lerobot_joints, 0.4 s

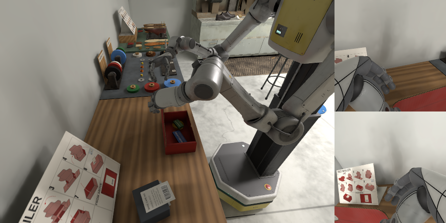R joints 22 21 -18 108 43 -58 54, 670 -77 309, 3 81 -59, 100 -2 1, 36, tips 14 25 134, 25 76 135, 7 77 135, -12 77 131. L joints 27 13 -3 108 35 -85 34, 677 158 324, -1 -55 -83, -100 3 -1, 36, tips 14 -25 134, 25 -77 135, 7 -77 135, -12 -77 131. Torso joints 924. Base. Camera 718 653 715, -8 -75 -65, -99 13 -2
{"right_j1.pos": 22.3, "right_j2.pos": 20.8, "right_j3.pos": -18.4, "right_j4.pos": 108.1, "right_j5.pos": 42.9, "right_j6.pos": -57.9, "right_j7.pos": 53.7, "right_grip.pos": 35, "right_thumb_x.pos": 14.3, "right_thumb_y.pos": 24.7, "right_thumb_z.pos": 134.5, "right_index_x.pos": 25.1, "right_index_y.pos": 76.3, "right_index_z.pos": 135.5, "right_middle_x.pos": 6.7, "right_middle_y.pos": 77.1, "right_middle_z.pos": 135.3, "right_ring_x.pos": -11.7, "right_ring_y.pos": 77.5, "right_ring_z.pos": 130.9, "left_j1.pos": 27.3, "left_j2.pos": 13.4, "left_j3.pos": -3.4, "left_j4.pos": 108.5, "left_j5.pos": 34.6, "left_j6.pos": -85.1, "left_j7.pos": 33.8, "left_grip.pos": 34, "left_thumb_x.pos": 14.4, "left_thumb_y.pos": -25.1, "left_thumb_z.pos": 134.1, "left_index_x.pos": 24.5, "left_index_y.pos": -76.8, "left_index_z.pos": 135.2, "left_middle_x.pos": 6.6, "left_middle_y.pos": -76.8, "left_middle_z.pos": 135.3, "left_ring_x.pos": -11.5, "left_ring_y.pos": -77.3, "left_ring_z.pos": 131.1, "t1.pos": 924.4, "forward.pos": 0.0, "left.pos": 0.0, "turn_left.pos": 0.0}

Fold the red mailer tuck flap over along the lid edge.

{"right_j1.pos": 22.6, "right_j2.pos": 16.7, "right_j3.pos": -21.1, "right_j4.pos": 104.0, "right_j5.pos": 39.0, "right_j6.pos": -55.4, "right_j7.pos": 53.5, "right_grip.pos": 20, "right_thumb_x.pos": 15.9, "right_thumb_y.pos": 33.1, "right_thumb_z.pos": 134.4, "right_index_x.pos": 25.1, "right_index_y.pos": 68.1, "right_index_z.pos": 135.5, "right_middle_x.pos": 6.7, "right_middle_y.pos": 69.0, "right_middle_z.pos": 135.3, "right_ring_x.pos": -11.6, "right_ring_y.pos": 71.2, "right_ring_z.pos": 130.9, "left_j1.pos": 25.5, "left_j2.pos": 13.3, "left_j3.pos": -8.5, "left_j4.pos": 105.3, "left_j5.pos": 32.9, "left_j6.pos": -78.5, "left_j7.pos": 35.7, "left_grip.pos": 22, "left_thumb_x.pos": 15.9, "left_thumb_y.pos": -31.6, "left_thumb_z.pos": 134.0, "left_index_x.pos": 24.5, "left_index_y.pos": -70.5, "left_index_z.pos": 135.2, "left_middle_x.pos": 6.6, "left_middle_y.pos": -68.6, "left_middle_z.pos": 135.3, "left_ring_x.pos": -11.5, "left_ring_y.pos": -69.5, "left_ring_z.pos": 131.1, "t1.pos": 924.5, "forward.pos": -0.1, "left.pos": 0.1, "turn_left.pos": 0.0}
